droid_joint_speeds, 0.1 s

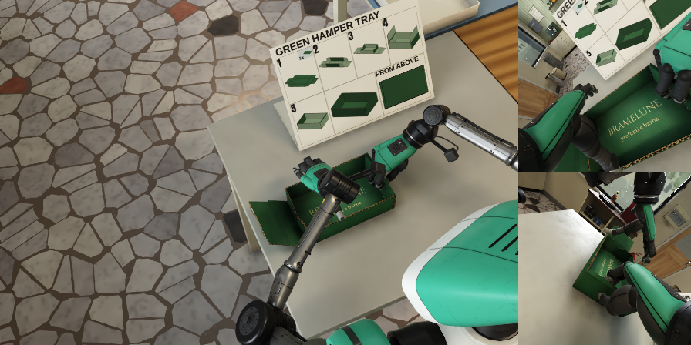R joints 63 33 -53 71 101 -74 -71, 560 -96 42, 0 18 -98, -5 98 18, 3, tips 16 44 122, 24 62 125, 5 62 124, -10 43 58, -22 41 52. L joints 57 25 -52 103 21 -90 54, 566 62 85, 1 1 -100, -100 -4 -1, 96, tips 15 35 107, 21 -129 107, 4 -131 108, -12 -131 105, -30 -124 85. Torso joints 202. Base. Camera -138 341 1327, 55 -10 -83, -35 -93 -12

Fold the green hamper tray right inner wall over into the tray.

[-0.01, 0.01, 0.00, 0.02, 0.00, 0.00, 0.01, 1.00, 0.000, 0.015, -0.015, 0.000, -0.010, 0.000, 0.000, -0.010, 0.000, 0.000, 0.000, 0.000, 0.000, 0.000, 0.000, 0.01, 0.00, 0.00, 0.03, 0.00, -0.03, 0.01, 0.00, 0.000, 0.000, 0.000, 0.000, 0.000, 0.000, 0.000, 0.000, 0.000, 0.000, 0.000, 0.000, 0.000, 0.000, 0.000, 0.000, 0.000, 0.000, 0.00]
